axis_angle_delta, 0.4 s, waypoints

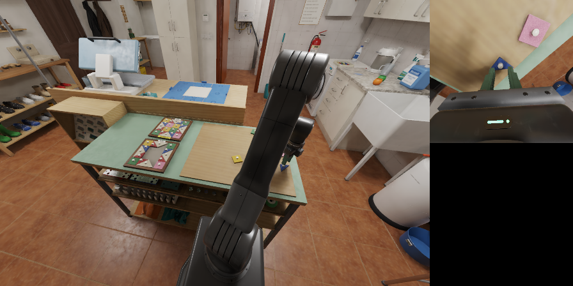R 506 -250 62, 0 0 -100, 71 -71 0, 28. Base. Head 11 42. Camera -86 15 666, 73 15 -67, 20 -98 0

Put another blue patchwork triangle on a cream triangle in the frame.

position: 0.0 0.3 -3.0; rotation: 0.68 0.72 0.13 0.1
base: 0.0 0.0 0.0
